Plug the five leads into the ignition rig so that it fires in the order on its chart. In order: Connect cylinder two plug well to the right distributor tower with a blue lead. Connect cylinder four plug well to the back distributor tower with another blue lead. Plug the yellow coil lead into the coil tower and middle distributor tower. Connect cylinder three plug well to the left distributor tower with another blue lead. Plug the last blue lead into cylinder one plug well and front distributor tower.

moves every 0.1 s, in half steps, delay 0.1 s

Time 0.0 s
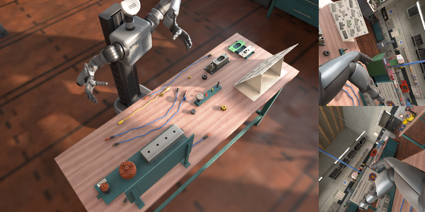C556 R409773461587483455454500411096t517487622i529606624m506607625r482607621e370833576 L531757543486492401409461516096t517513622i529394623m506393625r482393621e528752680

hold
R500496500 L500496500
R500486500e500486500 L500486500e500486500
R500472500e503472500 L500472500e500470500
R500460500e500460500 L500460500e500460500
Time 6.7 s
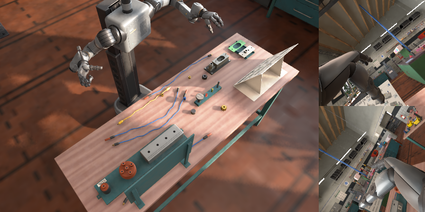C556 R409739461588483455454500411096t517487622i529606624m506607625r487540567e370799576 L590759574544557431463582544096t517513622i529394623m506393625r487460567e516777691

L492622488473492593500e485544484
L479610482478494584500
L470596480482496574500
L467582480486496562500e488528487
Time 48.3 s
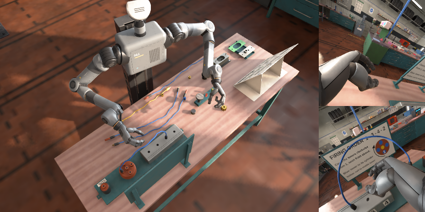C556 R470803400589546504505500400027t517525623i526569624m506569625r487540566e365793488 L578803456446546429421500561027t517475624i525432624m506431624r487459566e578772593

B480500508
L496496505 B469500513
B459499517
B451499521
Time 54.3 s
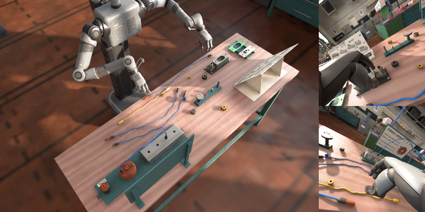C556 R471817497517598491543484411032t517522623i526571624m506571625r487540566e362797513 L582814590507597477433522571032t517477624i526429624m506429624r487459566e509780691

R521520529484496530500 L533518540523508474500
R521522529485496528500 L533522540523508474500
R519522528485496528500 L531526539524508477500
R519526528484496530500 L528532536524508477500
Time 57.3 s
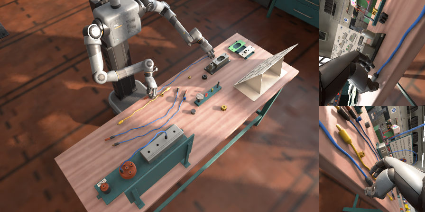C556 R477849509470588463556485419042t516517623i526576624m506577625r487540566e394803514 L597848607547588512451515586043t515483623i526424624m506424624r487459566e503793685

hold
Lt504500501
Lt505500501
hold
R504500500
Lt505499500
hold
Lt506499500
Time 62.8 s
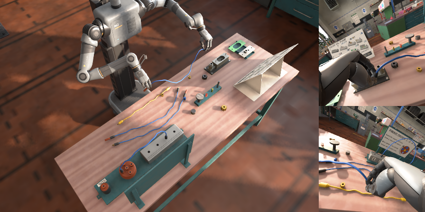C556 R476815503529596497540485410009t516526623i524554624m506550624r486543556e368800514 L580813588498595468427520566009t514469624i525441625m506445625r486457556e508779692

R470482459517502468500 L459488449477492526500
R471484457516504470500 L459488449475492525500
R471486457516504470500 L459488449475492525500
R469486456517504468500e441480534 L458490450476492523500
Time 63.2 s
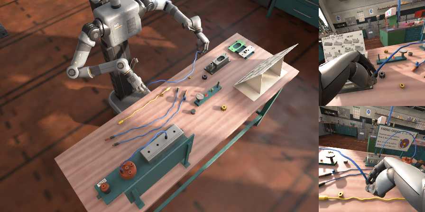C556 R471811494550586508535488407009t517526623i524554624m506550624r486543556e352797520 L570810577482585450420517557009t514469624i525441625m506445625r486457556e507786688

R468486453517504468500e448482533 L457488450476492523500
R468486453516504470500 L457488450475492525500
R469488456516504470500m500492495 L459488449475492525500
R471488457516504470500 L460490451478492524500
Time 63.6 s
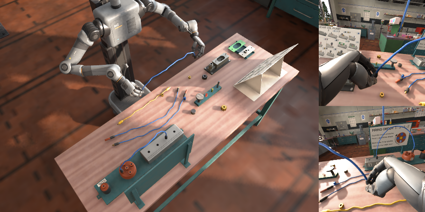C556 R464807484569570517531493405009t517526623i524554624m506550624r486543556e340793528 L560807565471570434414511550009t514469623i525441625m506445625r486457556e504795683

R473488458515504472500 L461492454478492524500
R474488463511504474500 L465492459480494521500
R479490468510502478500 L472492464483494518500
R485494476509502484500 L477494474486496513500
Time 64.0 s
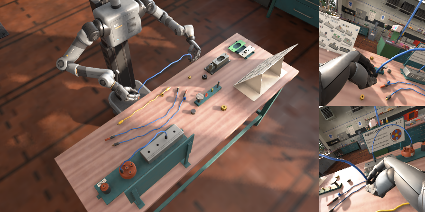C556 R459804476582553522527497404009t517526623i524554624m506550624r486543556e335791533 L552805555464553423410503544009t514469623i525441625m506445625r486457556e499804676

R489496483506502489500 L483496482491498509500
R493498492504502493500 L491498491495498504500
hold
hold
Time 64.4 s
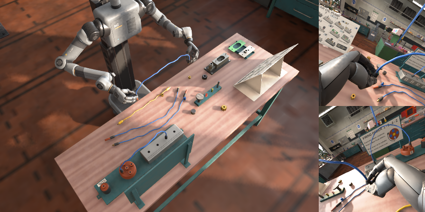C556 R457803473586545523526500404009t517526623i524554624m506550624r486543556e333789533 L549804551463546419409500542009t514469623i525441625m506445625r486457556e496808673

hold
Rt502515497m500491495
hold
R499498502
hold
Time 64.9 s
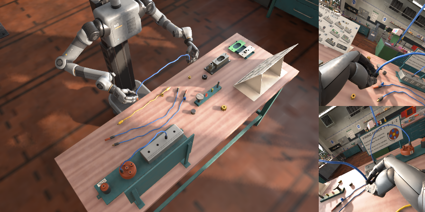C556 R457803473586545523526500404010t517525624i524553624m506550624r486543556e333789533 L549804551463546419409500542009t514469623i525441625m506445625r486457556e496808673

hold
hold
hold
hold
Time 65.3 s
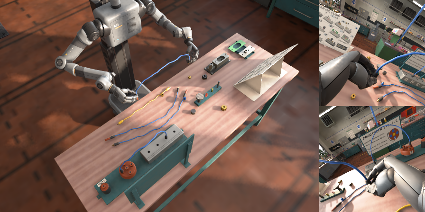C556 R457803473586545523526500404010t517525624i524553624m506550623r486543556e333789534 L549804551463546419409500542009t514469623i525441625m506445625r486457556e496808673

B500500498
B498500491
B495500480
R497500501 L498498499 B493500469
R495498502500500500500 B492500459
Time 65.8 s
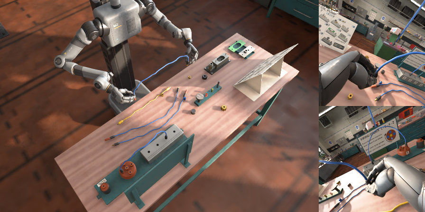C556 R451803472587546520523500403010t517525624i524553624m506550623r486543556e330789537 L546804547460546421411500545009t514469623i525441625m506445625r486457556e496808671

R496500500 B490501451
R498500499 L499500497 B487501444
B486501438
R497498503 B485501433
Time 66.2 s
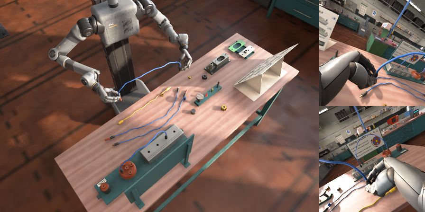C556 R425804473589546506507500400010t517525624i524553624m506550623r486543556e317789554 L531804531448546428419500559009t514469623i525441625m506445625r486457556e502808663

B484501428
B483501424
B483501422
B482501421
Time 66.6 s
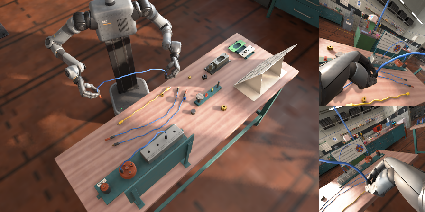C556 R389803481588546486484500401010t517525624i524553624m506550623r486543556e302789583 L505804514433546442434500576009t514469623i525441625m506445625r486457556e506808649

R500498500 Lt501484496m500511495 B482501422
B483501423
B484501426
L500500500 B485501431
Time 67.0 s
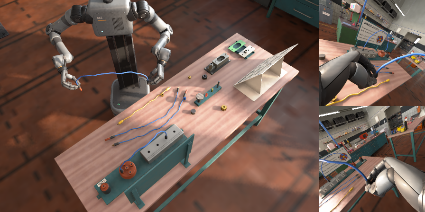C556 R354803498582545465461500408010t517525624i524553624m506550623r486543556e294789618 L475804502421546459454500589009t513469624i524442624m506445625r486457556e508808633

B486501437
R502500500 Lt503483494i500507497 B487501444
B489501451
R502500499 L503500501 B491501460
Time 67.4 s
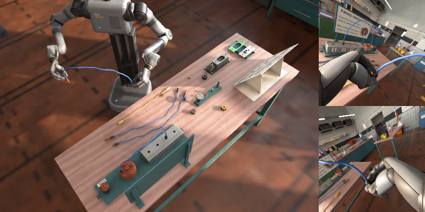C556 R329803517574545451445500417010t517525624i524553624m506550623r486543556e294789647 L449804499415546475472500596009t513469624i524442624m506445625r486457556e506808620

B493501469
B495501479
L504500498 B497501489
R504500498 B501501497
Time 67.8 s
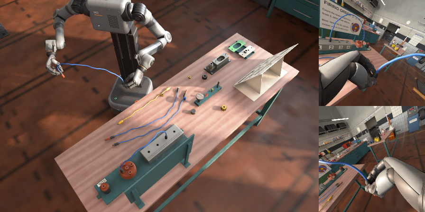C556 R320803527569545444438500422010t517525624i524553624m506550623r486543556e296789662 L437804499413546482480500598009t513469623i524442624m506445625r486457556e504808613

B508501500
B517501500
B525500499
B534500496
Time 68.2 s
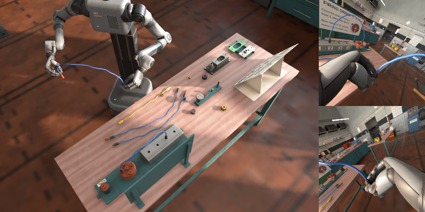C556 R320803522570545444438499422010t517525624i524553624m506550623r486543556e295789659 L438803495413546482480501598009t513469623i524442624m506445625r486457556e504808610

R497502495 B542500496
Ri499491496m500491494 B549500497
B555500498
B559500498
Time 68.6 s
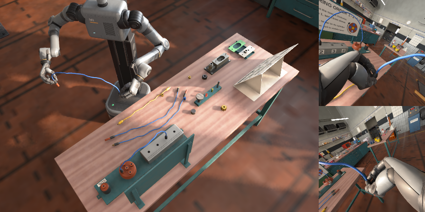C556 R315803503570545444438499422010t517525624i524553624m506549623r486543556e291789642 L433803475413546482480500598009t513469623i524442624m506445625r486457556e500808593

B563500498
B566500498
B568500499
B569500499
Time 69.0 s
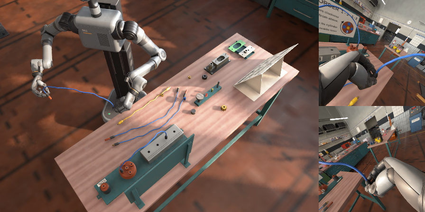C556 R308803475569546444438500422010t517525624i524553624m506549623r486543556e285789615 L426803447413546482480500598009t513469623i524442624m506445625r486457556e493808566

B568500499
Lt504483496m500511494 B565500499
B561500499
B557500499
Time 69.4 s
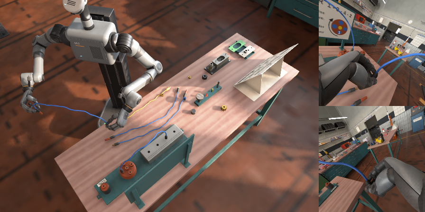C556 R301804446570546444438500422010t517525624i524553624m506549623r486543556e278789586 L419804418413546482480500598009t514470624i524442624m506446625r486457556e486808536

B552500500
B545500500
B538500500
B530499499
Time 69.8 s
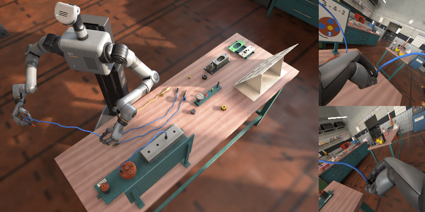C556 R296804424570546445438500422010t517525624i524553624m506549623r486543556e272789563 L414804396413546483480500598009t514470624i524442624m506446625r486457556e481808514

B522499499
B513500501
B504500504
B500500510
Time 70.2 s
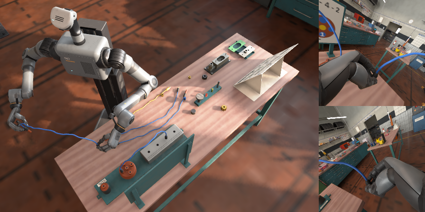C556 R293804417569546444437500422010t517525624i524553624m506549623r486543556e270789553 L411804388413546483481500598009t514470624i524442624m506446625r486457556e478808503

B499500521
R503498501 L503500501t502483495i500506498 B500500535
L504502498 B500500546
R502502495 B500500554
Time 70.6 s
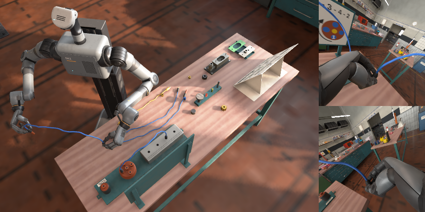C556 R302803412573545449443500418010t517525624i524553624m506549623r486543556e269789547 L421803391414546476474500596009t514470624i524442624m506445625r486457556e480808508

R504500499 B500500561
B500500567
R501498502500498500500 B500500572
L502500502 B500500576
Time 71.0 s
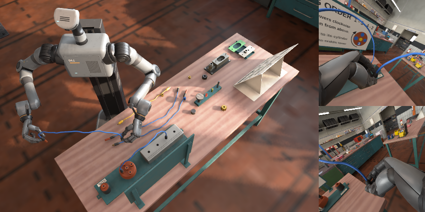C556 R327803398582545464460500408010t517525624i524553624m506549623r486543556e268790526 L448804401420546460456500590009t514470624i524442624m506445625r486457556e483808526

R502500498 B500500577
B499500576
B499500574
B500500569
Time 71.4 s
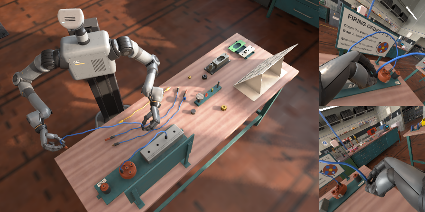C556 R360803388588546485483500401010t517525624i524553624m506549623r486543556e272789499 L477804419432546443436500577009t514470624i524442624m506445625r486457556e481808550

B500500562
R498500500 L498500498 B500500554
B500500545
B500500534
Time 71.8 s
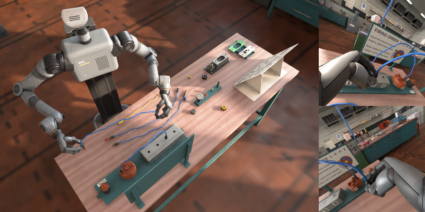C556 R387803386589546501502500400010t517525624i524553624m506549623r486543556e281789478 L496804438443546432423500564009t514470624i524442624m506445625r486457556e476808568

R498500501 L498500500 B500500522
R496500499 B500500510
R496500499500502500500 L497498497
R496500499
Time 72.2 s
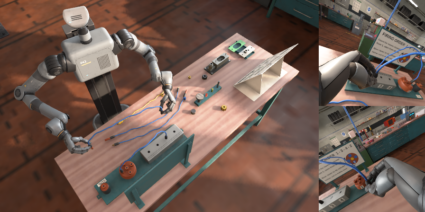C556 R395803387589546506507500400010t517525624i524553624m506549623r486543556e285789470 L501804445447546428419500559009t514470624i524442624m506445625r486457556e473808575

hold
Rt501517496m500491494
L502500501
hold
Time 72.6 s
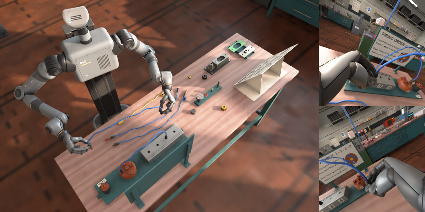C556 R395803386589546506506500400010t517525624i524553624m506549623r486543556e285789471 L501804445447546428420500559009t514470624i524442624m506445625r486457556e473808574

Lt502483495m500512493
hold
hold
R498500491 L486500483
R496500480500498500500 L471500464
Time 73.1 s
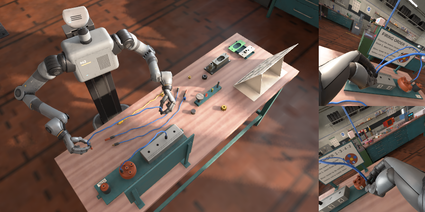C556 R395803386589546505506500400010t517525624i524553624m506549623r486543556e285789471 L501804444447546428420500559009t514470624i524442624m506446625r486457556e473808574

R493500469 L460500446500502500500
R492500464500498500500 L449500435
R493500460 L439500423499502498500
R492500458500498500500 L435498418
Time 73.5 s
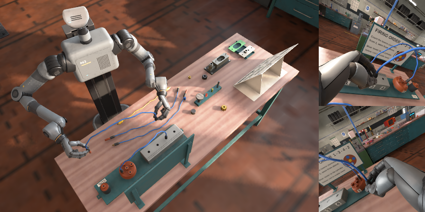C556 R393803380589546507508500400010t517525624i524553624m506549623r486543556e285785465 L491804432447546429420500560009t514470624i524442624m506446625r486457556e471813564

R490498451500496500500 L432500415
R487498444500496500500 L432500415500502500500
R488498442500496500500t501518496i499491496m500490494 L432500415498502499500
R488498442t501520495i499490496m500489493 L433500417498502499500
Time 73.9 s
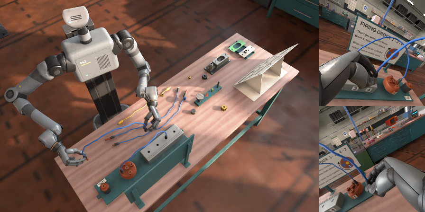C556 R391804368588546510511500401010t517525624i524553624m506549623r486543556e285775455 L476804413446546429421501561009t514470624i524442624m506446625r486457556e465819545

R484496441500498500500t502523494i499488495m500488492e517442451 L436500420t502480494i500507498e482498428
R486498444500498500500t502524493 L439500425498502499500t502477492i499509497m500514491e509488436
R489498447500498500500 L441500424t503476492m500515491e525480437
R489500447500496500500t502519495i499491496m500489493 L441502418e529472429
